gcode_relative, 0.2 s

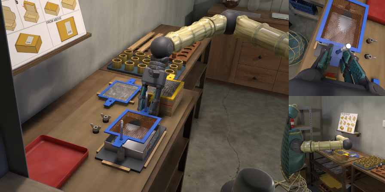R 674 26 95, 0 51 -86, 100 0 0, 31. Base. Camera 357 951 675, 30 -83 -48, -93 -37 6

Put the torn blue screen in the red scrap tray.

G91 G1 X-0.5 Y0.5 Z18.8 A0.3 B0.2 C0.0 S0.4
